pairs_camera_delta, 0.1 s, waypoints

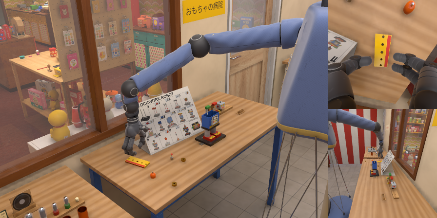R -147 224 1718, 6 91 41, -49 39 -78, 50, tips 0 -37 160, 15 35 161, -15 35 161. Base. Camera 1000, -5 -91 -42

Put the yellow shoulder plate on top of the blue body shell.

position x=-3 y=+18 z=+8 rotation rx=+0.4 ry=+1.1 rz=+1.1 grip=+1 thumb thumb_x=+0 thumb_y=+0 thumb_z=+0 index index_x=+0 index_y=+0 index_z=+0 middle middle_x=+0 middle_y=+0 middle_z=+0 | base forward=+0 left=+0 turn_left=+0.1
